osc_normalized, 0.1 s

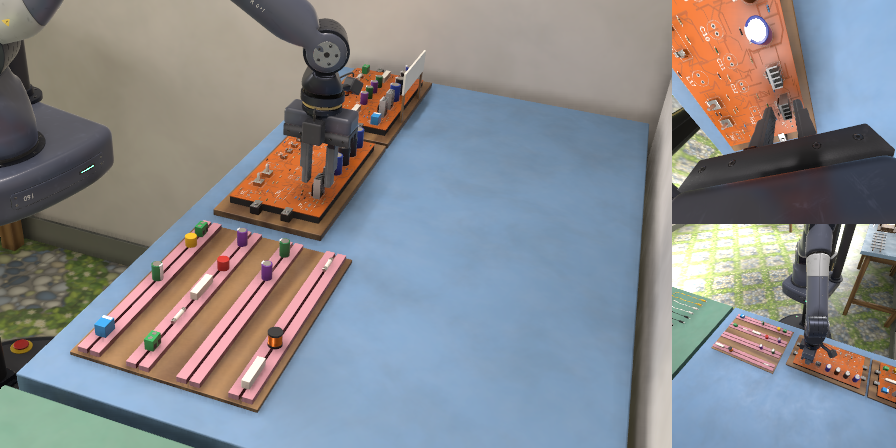R 494 292 56, 0 0 -100, 98 21 0, 28. Base. Camera 1107 -740 696, -41 75 -52, 85 52 6

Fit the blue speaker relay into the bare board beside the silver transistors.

[-0.005, -0.074, 0.079, 0.000, 0.000, 0.000, 0.48, 0.000, 0.000, 0.000]
